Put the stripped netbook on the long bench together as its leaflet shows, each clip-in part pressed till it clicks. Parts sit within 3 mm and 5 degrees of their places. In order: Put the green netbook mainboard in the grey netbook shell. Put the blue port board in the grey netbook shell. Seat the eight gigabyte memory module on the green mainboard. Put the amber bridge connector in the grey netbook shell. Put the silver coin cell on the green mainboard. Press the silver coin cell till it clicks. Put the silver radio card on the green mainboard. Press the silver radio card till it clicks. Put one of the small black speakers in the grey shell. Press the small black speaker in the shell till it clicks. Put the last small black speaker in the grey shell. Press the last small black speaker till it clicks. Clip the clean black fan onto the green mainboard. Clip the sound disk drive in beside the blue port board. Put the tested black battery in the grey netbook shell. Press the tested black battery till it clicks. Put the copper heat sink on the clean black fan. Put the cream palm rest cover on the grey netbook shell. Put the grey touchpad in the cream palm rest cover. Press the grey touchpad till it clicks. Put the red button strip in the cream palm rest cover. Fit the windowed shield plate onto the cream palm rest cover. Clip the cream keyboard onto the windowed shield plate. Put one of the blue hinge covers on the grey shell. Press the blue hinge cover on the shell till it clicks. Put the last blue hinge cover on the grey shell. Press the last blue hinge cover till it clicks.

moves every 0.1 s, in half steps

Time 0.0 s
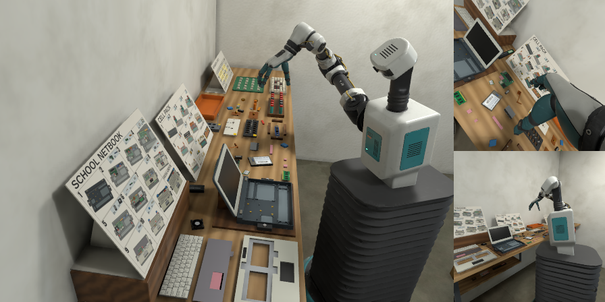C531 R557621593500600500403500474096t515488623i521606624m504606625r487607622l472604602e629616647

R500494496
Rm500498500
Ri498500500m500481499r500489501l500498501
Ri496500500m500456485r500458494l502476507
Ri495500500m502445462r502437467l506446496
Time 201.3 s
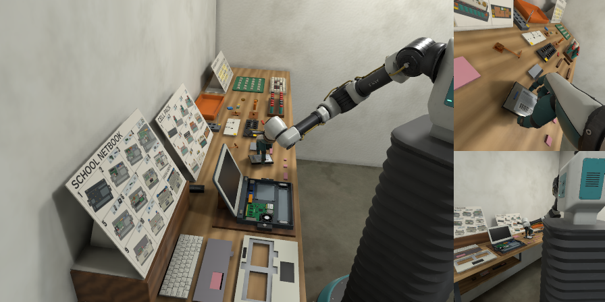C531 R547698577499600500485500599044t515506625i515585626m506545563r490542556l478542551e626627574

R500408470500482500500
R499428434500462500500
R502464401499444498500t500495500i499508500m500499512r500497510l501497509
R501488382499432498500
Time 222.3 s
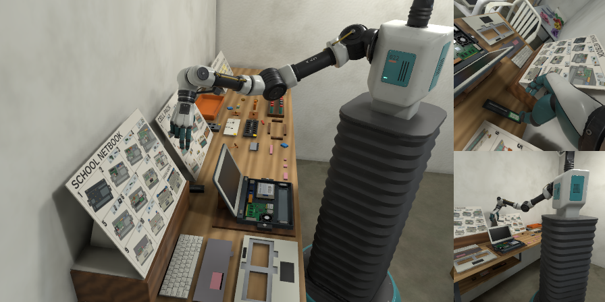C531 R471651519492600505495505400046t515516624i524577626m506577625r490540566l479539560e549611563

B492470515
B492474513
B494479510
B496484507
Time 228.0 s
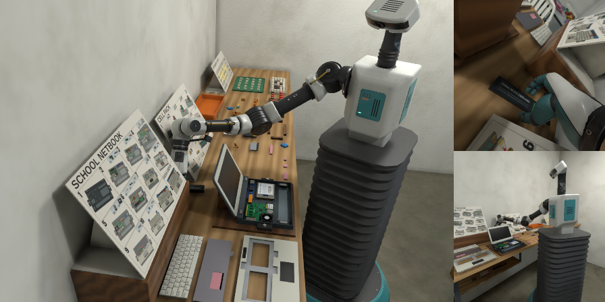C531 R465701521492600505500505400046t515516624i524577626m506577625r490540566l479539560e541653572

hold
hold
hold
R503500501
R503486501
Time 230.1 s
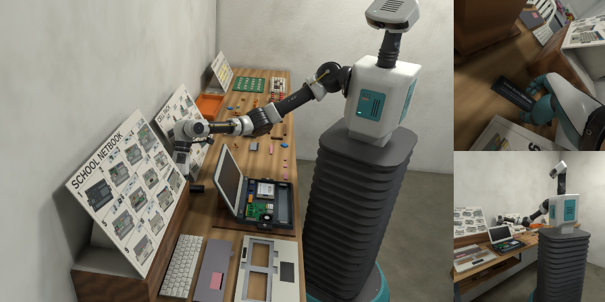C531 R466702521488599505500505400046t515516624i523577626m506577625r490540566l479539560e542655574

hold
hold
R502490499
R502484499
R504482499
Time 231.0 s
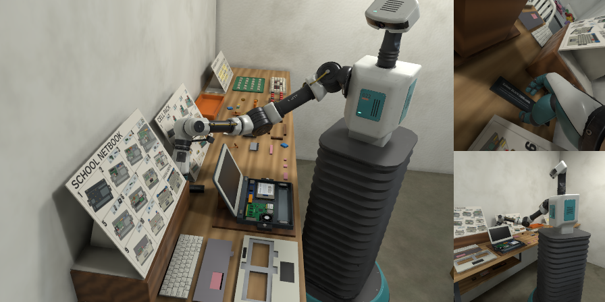C531 R466700521488599505500505400046t515516624i524577626m506577625r490540566l479539560e542655574

R503504501
R503506501
R503504501
hold
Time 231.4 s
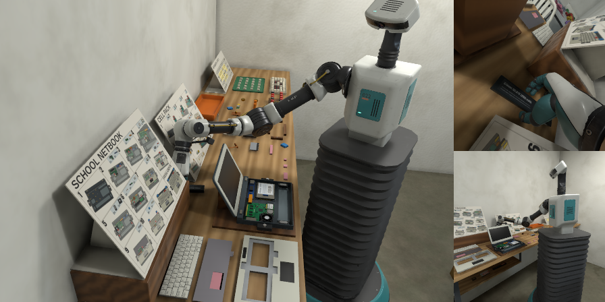C531 R466702521488599505500505400046t515516624i524577626m506577625r490540566l479539560e542655574

hold
R504498500t500505500i500495500m500495500
Rt500510500
R504498500501500502500t500506500i500494500m500495500
Rt500499500i500494500m500495500
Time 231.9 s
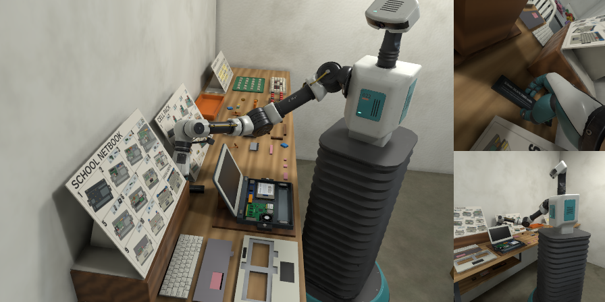C531 R466702521488599505500505400036t515522625i524573626m506573625r490540566l479539560e542656574

Rt500502499i500497499m500498499
Rt501511497i499495498m500496498r500500498l500500498
Rt501519496i499493498m500493498r500500497l501500497
Rt501519495i499491498m500492497
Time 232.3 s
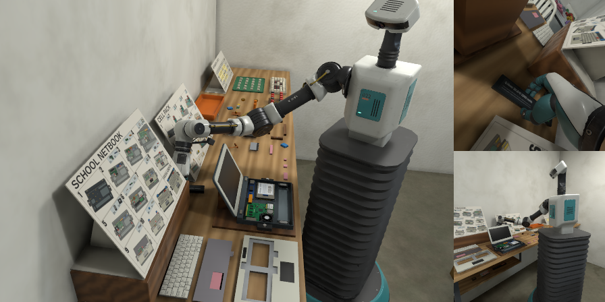C531 R466702521487599505500505400032t515524624i523571625m506570625r490540564l479539558e542656574

Rt501518496i499490498m499491497r500500497l501501497
Ri499489498m499490497r500500497
Rl500500498
Rr500501497l500500498
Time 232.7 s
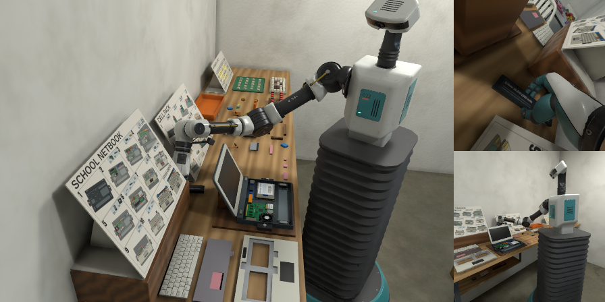C531 R466702521487599505500505400031t515524624i523570625m506570625r490540561l479540555e542656574

hold
Rm500491497r500501497l500501498
hold
hold
R503480501i499490498r500501498l500501499
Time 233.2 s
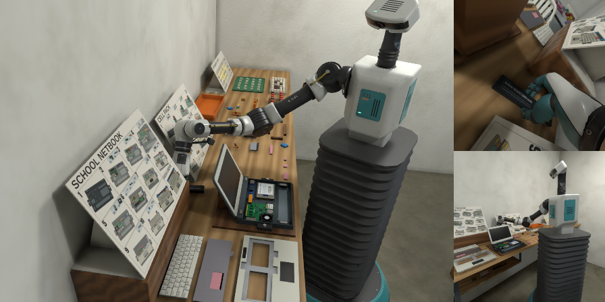C531 R466702521487599505500505400031t515524624i523570625m506570625r490541557l478541552e542656574

R503458501
R503426501
R504402500
R504384500
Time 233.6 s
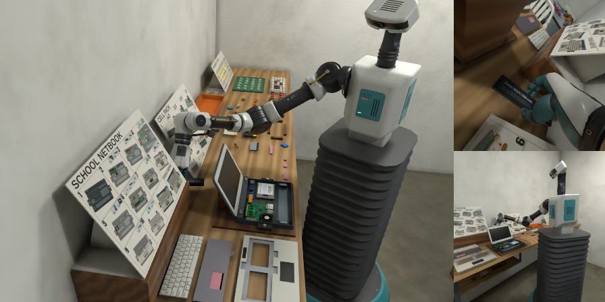C531 R466692521487599505500505400031t515524624i523570625m506570625r490542556l478541551e541654576

R502374499
R502370499
R504372500
R504372500
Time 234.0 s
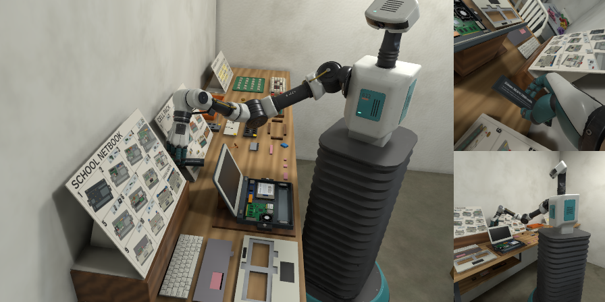C531 R466669521487599505500505400031t515524624i523570625m506570625r490542556l478541551e536646576

R504376500
R503390501
R504412500
R504448500
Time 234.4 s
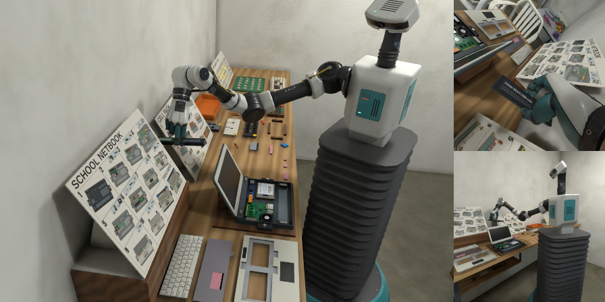C531 R466649521487599505500505400031t515524624i523570625m506570625r490542556l478541551e532638571

R503474501
hold
hold
hold
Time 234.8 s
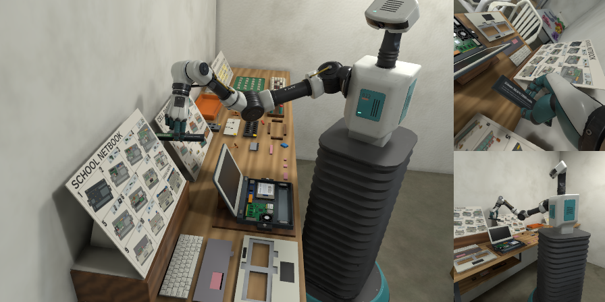C531 R466646521487599505500505400031t515524624i523570625m506570625r490542556l478541551e532636570

B497500502
B489501507
B476501514
B463501521
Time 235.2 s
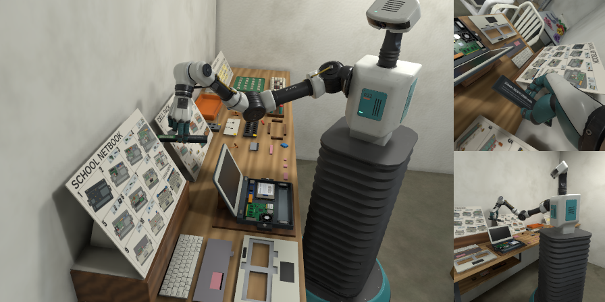C531 R469647520488599505502506400031t515524624i523570625m506570625r490542556l478541551e535637572

B452501527
B442502533
B436502537
B433501540
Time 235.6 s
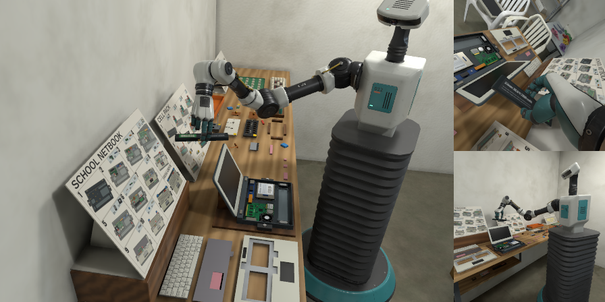C531 R488646523487599504511505401031t515524624i523570625m506570625r490542556l478541551e548637579

B434501539
B435501538
B439501535
B448501530
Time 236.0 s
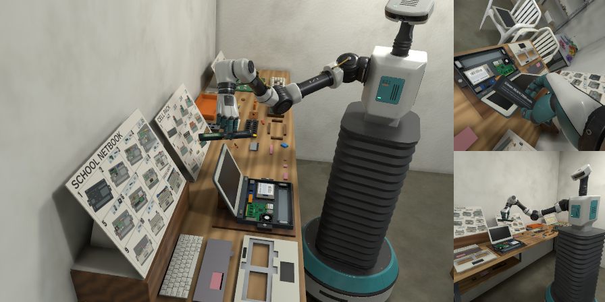C531 R508646527486599502522505403031t515524624i523570625m506570625r490542556l478541551e562636588

B457502525
B468502519
R502498495500500500500 B481501511
hold
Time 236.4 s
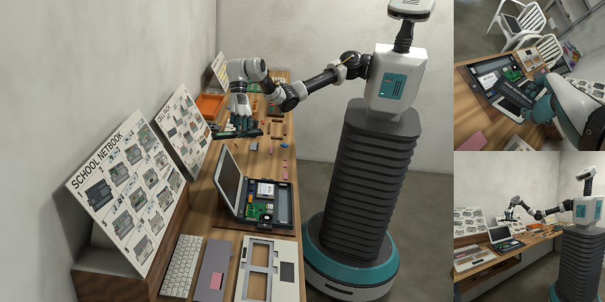C531 R520646530486599501527505404031t515524624i523570625m506570625r490542556l478541551e569636594

hold
hold
hold
hold
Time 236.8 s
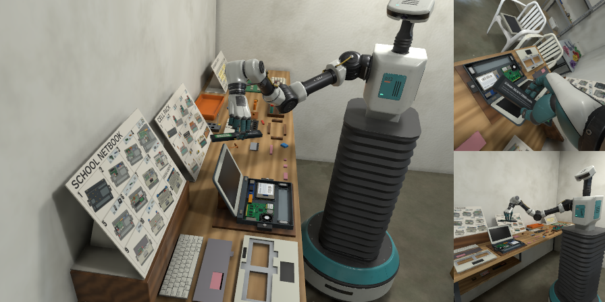C531 R519647529487599502527505404031t515524624i523570625m506570625r490542556l478541551e569637594

hold
hold
hold
hold
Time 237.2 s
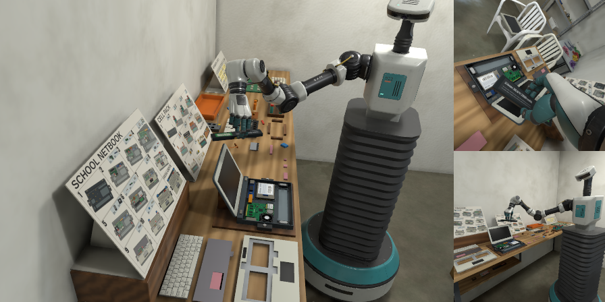C531 R519646529486599501527505404031t515524624i523570625m506570625r490542556l478541551e569637594

hold
hold
R521502499501514502500
R540510492503532501500
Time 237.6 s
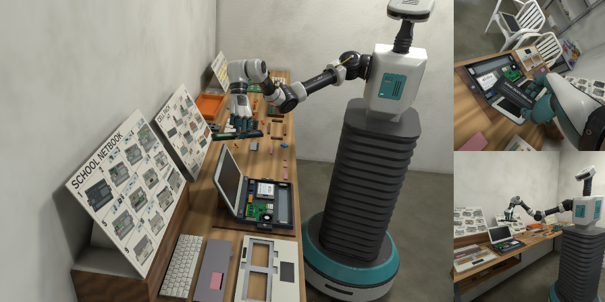C531 R521647529486599503522506403031t515524624i523570625m506570625r490542556l478541551e569637595

R566522476503550501500
R582526461504562499500
R594534450504570499500
R596534447504574499500
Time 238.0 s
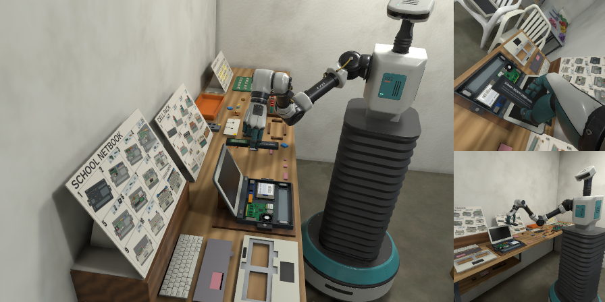C531 R535653522489599510482508402031t515524624i523570625m506570625r490542556l478541551e577650592

R594536450504574499500
R591532451504572499500
R583534452506574498500
R568532453506574498500
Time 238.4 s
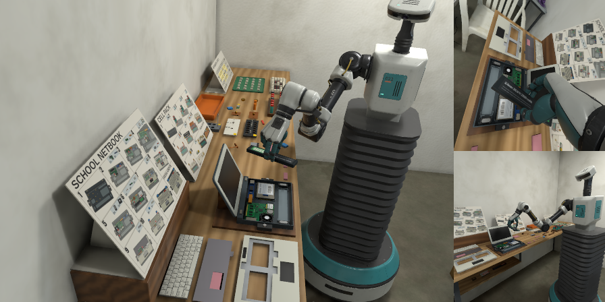C531 R551660513497599515439510422031t515524624i523570625m506570625r490542556l478541551e599661575

R548536457506574498500
R528534460506572498500
R516534462505572496500
R516534462503574497500
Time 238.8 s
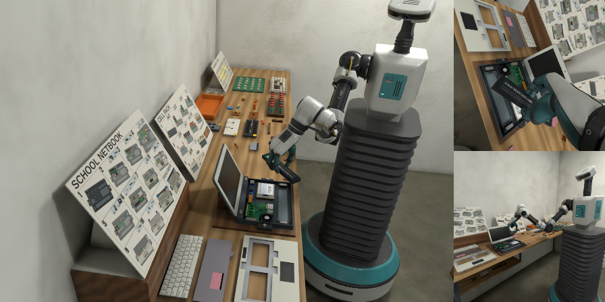C531 R557667506506598517412514454031t515524624i523570625m506570625r490542556l478541551e612659564

R516534462501572497500
R516538464501570497500
R513556467501564497500
R512576474499554498500t501519495m499492498r500501500l500500499
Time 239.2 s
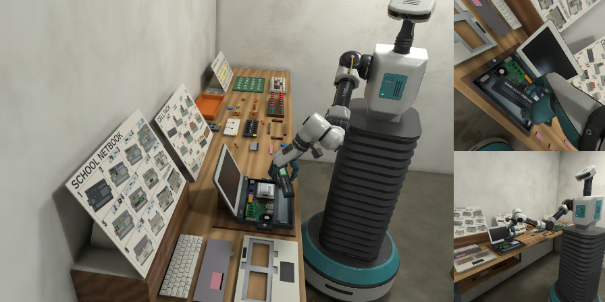C531 R560677498517598512401516502031t515524624i523570625m506570625r490542556l478541551e616653556

R509582484499534498500
R504568494
R503538501
R503514503
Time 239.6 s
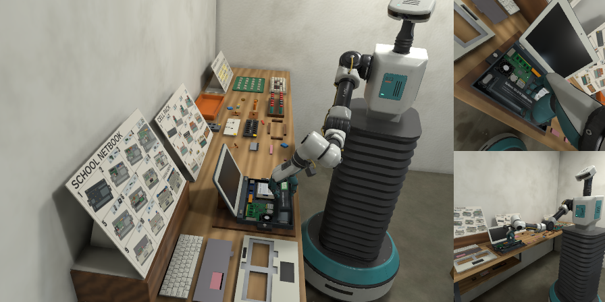C531 R560689496518598510402517512031t514524624i523570625m506570625r490543556l478541551e617653556

hold
hold
R502510499503500501500
R499524498504502500500
R499532498504502500500
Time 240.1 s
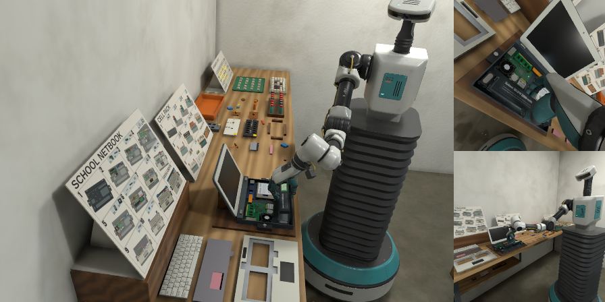C531 R560692496518598512402517513031t514524624i523570625m506570625r490543556l478541551e618652556

R500526500
R503516501
hold
hold
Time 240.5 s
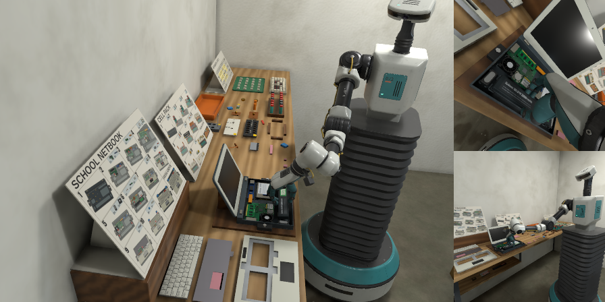C531 R560696496518598512402517513031t514524624i523570625m506570625r490543556l478541551e617652556

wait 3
R503496501
R501500502501500497500
R501502502500500496500
R501502502
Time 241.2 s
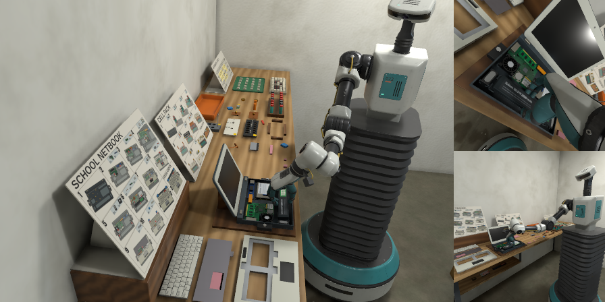C531 R560697496520597513403518513031t514524624i523570625m506570625r490543556l478541551e617652556

R503504501
R503506501
hold
R503494501
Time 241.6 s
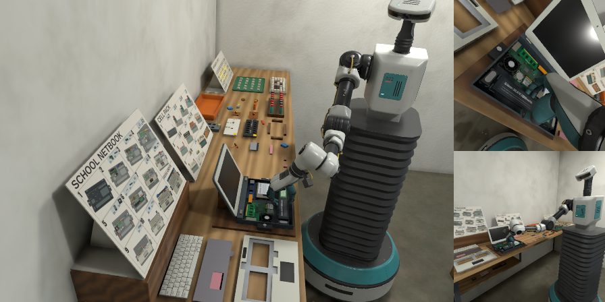C531 R560698496520597512403518513031t515523624i523569625m506569624r490543556l478541551e617652556

hold
hold
hold
R503496503
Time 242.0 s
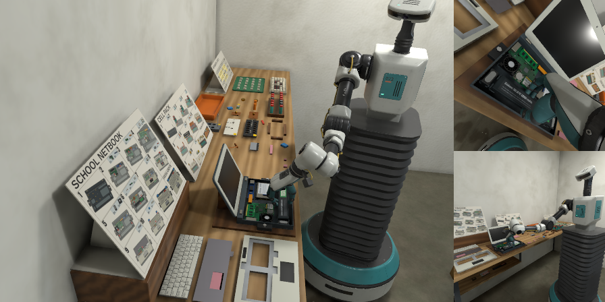C531 R560698496520597512403518513031t515523624i523569625m506569625r490543556l478541551e617652556

hold
Rt501513497i500494499m500495499
Rt500503500i500499500m500499500
Rt500499500i500502500m500502500
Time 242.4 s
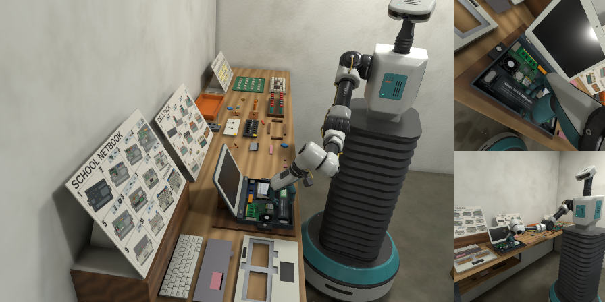C531 R560698496520597512403518513032t515522624i523570625m506569625r490543556l478541551e617652556

Rt500497500i500504500m500504500
hold
Rt500497500
R503494501t500497500
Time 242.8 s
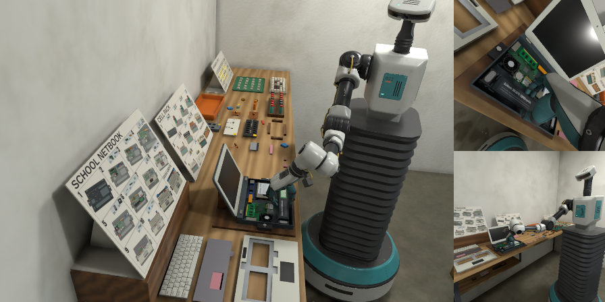C531 R560698496520597512403519513035t515522624i523572625m506573625r490543556l478541551e617652556

R501486502499500503500t500496500
R495480504494500507500i500502500
R488482509488502513500r500500501l500500501
R483490511485502516500t500501500r500499502l501499503
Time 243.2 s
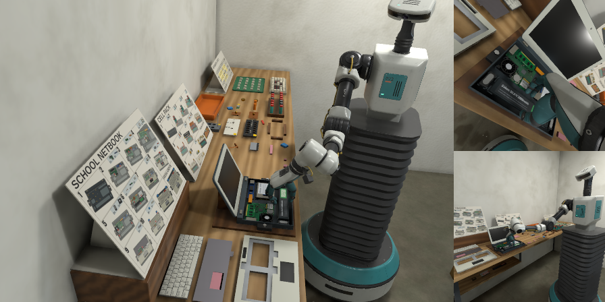C531 R559695496517598509402515513040t515518624i523573625m506573625r490543556l478541551e617654557

R479494512484504519500r500498506l501497504
R480496510485502518500r500499504l500499504
R489496506490502512500m501501500l500499503
Rr500500502
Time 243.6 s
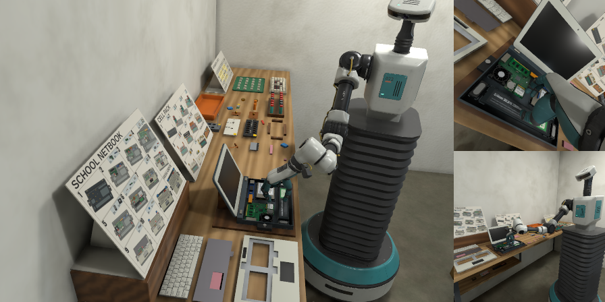C531 R554695498506600500401506513039t515520624i523574625m506573625r490541561l478539556e618660562

R502496499l501500502
Rr500500502
Rr500500502l501500502
R503498501r500500502
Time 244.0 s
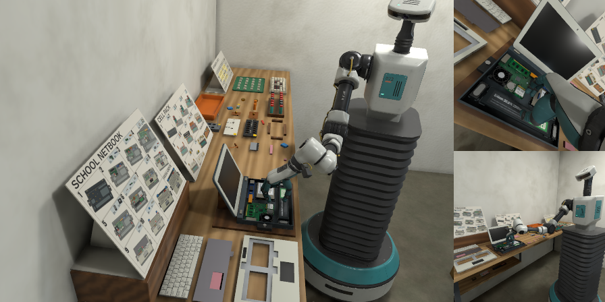C531 R554695497506600499401506514039t515520624i523574625m507574625r490541564l479539558e618660562

R502502499501498502500l500500502
R502508499r500499501
R502512499r500499501
R503518501
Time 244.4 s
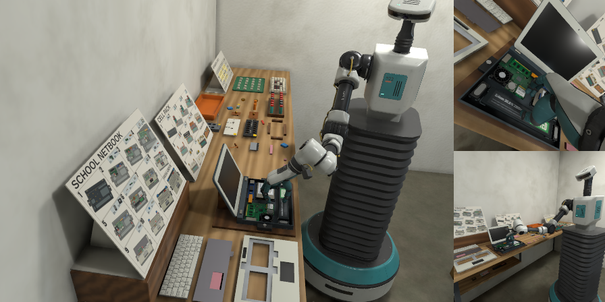C531 R554696497505600499401505513039t514519624i523574625m507574625r490540565l479539560e618660562

R503526501
R503530503
R503532503t502501501
R505534502
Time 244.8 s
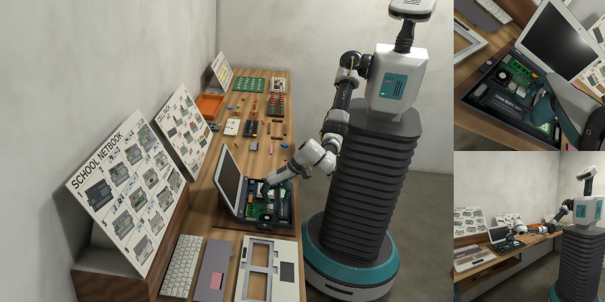C531 R554697497505600498401506513040t513518624i523574625m507574625r490540566l479539560e618660562

Rt503502501
R506536504
R506534504t504503501
R506526504t505503501
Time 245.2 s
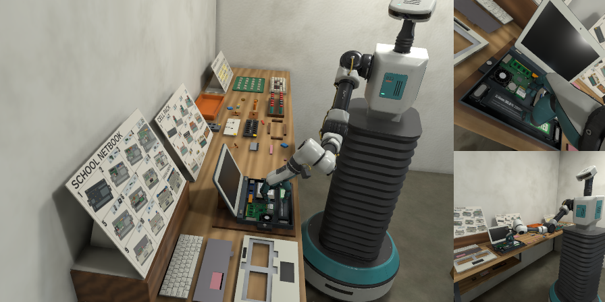C531 R554697497506600497401506513040t513518624i523574625m507574625r490540566l479539560e617660562

R508514504
R505502502t505503501
R505488502
R504468500
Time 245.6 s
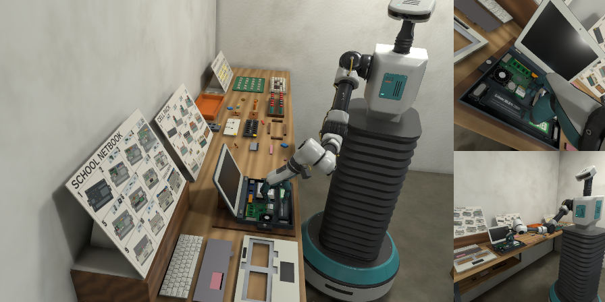C531 R554696497506600499401506513038t516520625i523574625m507574625r490540566l479539560e618660562

R504448500
R505442502t498499499
R506456504
R503474503
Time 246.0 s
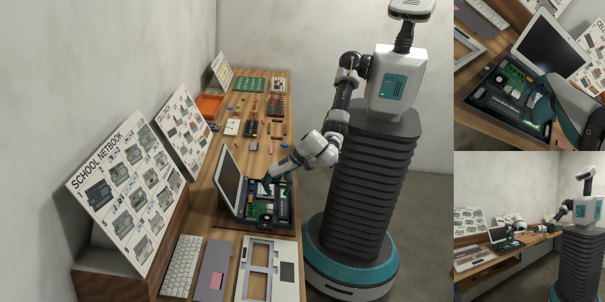C531 R554688497505600499401505513038t516521624i523574625m507574625r490540566l479539560e618659561

Rt499499500
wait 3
Ri500501500
Rt499495501i499507502m499493497
Rt499485502i497518502m498482485
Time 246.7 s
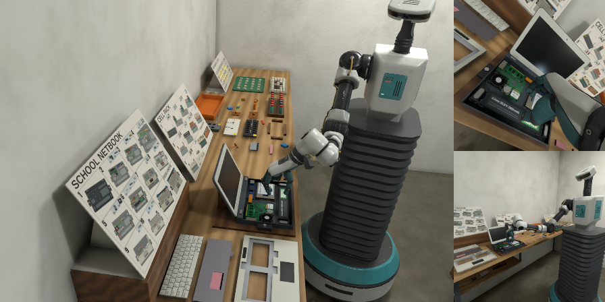C531 R554687497505600499401505513042t515517625i523579627m506569623r490540566l479539560e618658560

Rt499475500i495524500m499472466
Rt500475498i494523497m501478460
Rt501483497i495514496m501490468
Rm501498487
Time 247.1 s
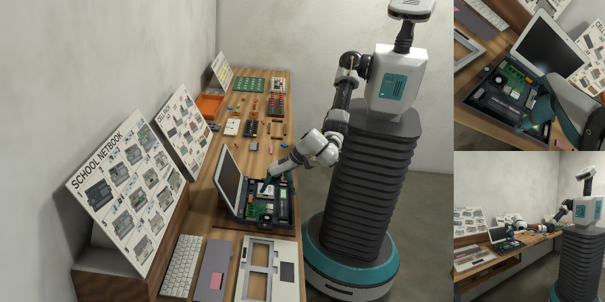C531 R554687497505600499401505513069t515489624i516603625m506544578r490540566l479539560e618658560

Rt500497499m500499494
Rm500500497
R503500501t500508501i500492500
R503514501t500516501i500488501
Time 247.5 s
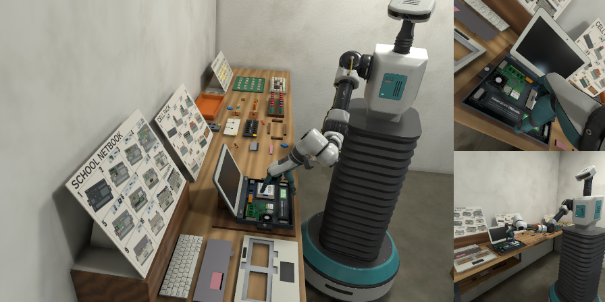C531 R554687497505600499401505513067t515490623i515601625m506543575r490540566l479539560e618658561

R503524501t500515499i500488499
R503520501t500512494i500488489
Rt500511486i500487482
Rt501510485i501490485
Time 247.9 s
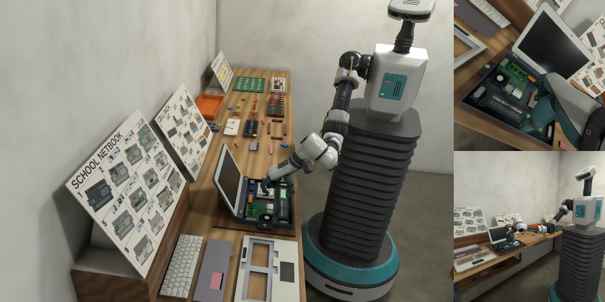C531 R554691497505600499401505513034t516512615i516579611m506544575r490540566l479539560e618659561

Rt501511489i501491493
Rt501508496i500501500
Rt499499499i500499500
R503486501t500504499i501494500e497486499
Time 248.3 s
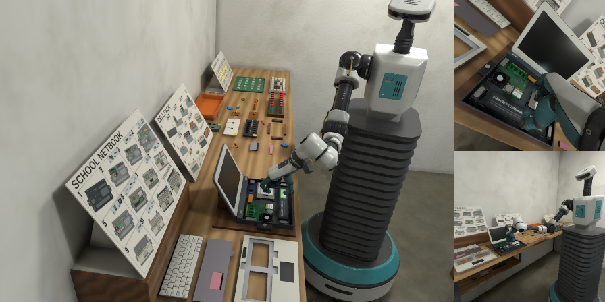C531 R554691497505600499401505513026t516518608i516576608m506544575r490540566l479539560e618659561

R503470501i501494499e497468499
R502452499i501497499e498448501
R503442501t500502499i500495498m500500498r500500499l500500499e498440501
R503438501i500499500m500500499r500500501l501500500e497438499
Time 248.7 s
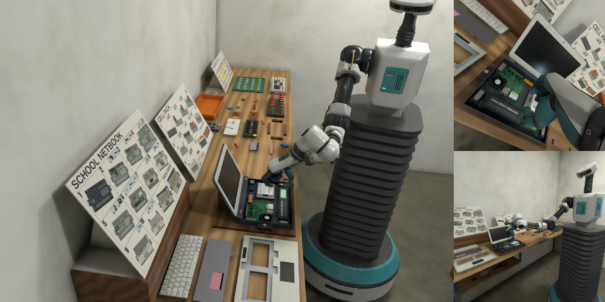C531 R554682497505600499401505513017t516523606i517568607m506544573r490540565l479539559e618652561

R503442501m500500501r500500501e498440501
R503450501t501503499i501497499m500500499r500500499l500500499e498442501
R503452501t501508498i501492497m500500497r500500497l500500497e499442503
R503448501t501501501i500501501m500500501r499500500l500500501e499442503
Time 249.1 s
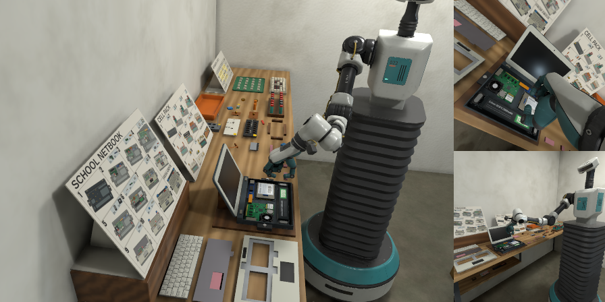C531 R554672497505600499401505513010t517528605i518564606m506543572r490540564l479539558e618641561

R503450501t500498501m500500502r500500502l500500502e498444501
R503452501i499505502r500500502l500500502e498446501
R503454501e498446501
R503452501e498446501
